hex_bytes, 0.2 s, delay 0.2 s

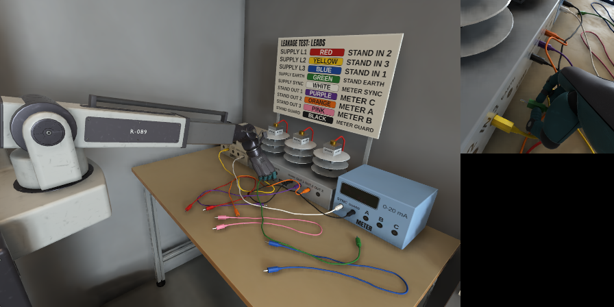R 165 522 990, 12 89 44, 57 30 -77, 0, tips 18 36 104, 20 59 104, 7 32 69, -8 28 64, -17 31 56. Base. Camera 557, 0 38 92, 100 -1 0

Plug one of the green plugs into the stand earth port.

82A8078177F5845806FFF800800800800800800800800800800800800800800800800800800
